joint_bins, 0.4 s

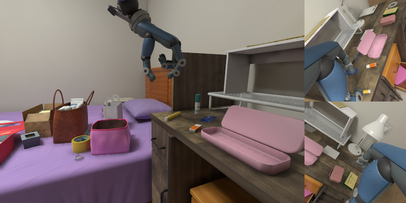R joints 139 2 51 112 86 50 -72, 597 65 1030, 0 0 -100, 100 0 0, 154, tips 26 -17 196, 37 167 199, 7 168 200, -22 168 194. L joints 127 21 -41 83 -106 62 52, 650 654 928, 4 4 -100, -77 64 -1, 29, tips 28 -33 187, 31 -106 179, 11 -70 120, -18 -64 107. Torso joints 246. Camera 403 134 941, 36 92 -18, 93 -36 -1

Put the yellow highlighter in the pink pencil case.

128 128 128 128 128 128 128 255 128 128 128 128 128 128 128 128 128 128 128 128 91 143 143 76 117 146 119 31 128 126 129 129 134 126 128 128 126 128 128 126 128
